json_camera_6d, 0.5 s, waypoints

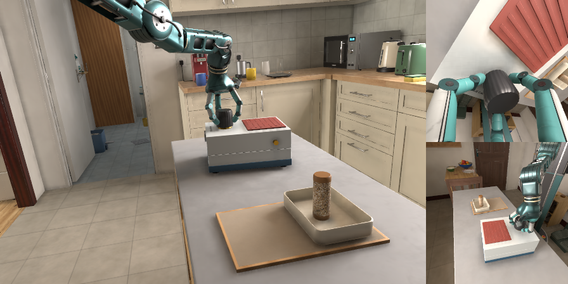R 37 -74 1001, 14 99 1, 20 -2 -98, 49, tips 0 -33 152, 29 17 152, -29 17 152. Base. Camera 1178, -8 -95 -29
{"arm": {"position": [0.037, -0.074, 1.001], "rotation": [0.969, -0.138, 0.206, 0.205, -0.023, -0.979], "gripper": 0.049, "thumb": [0.000, -0.033, 0.152], "index": [0.029, 0.017, 0.152], "middle": [-0.029, 0.017, 0.152]}, "base": [0.000, 0.000, 0.000]}

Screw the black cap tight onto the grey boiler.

{"arm": {"position": [0.038, -0.076, 1.000], "rotation": [0.855, 0.084, -0.512, -0.514, 0.005, -0.858], "gripper": 0.035, "thumb": [0.000, -0.001, 0.138], "index": [-0.010, -0.005, 0.128], "middle": [0.009, -0.005, 0.127]}, "base": [0.000, 0.000, 0.001]}
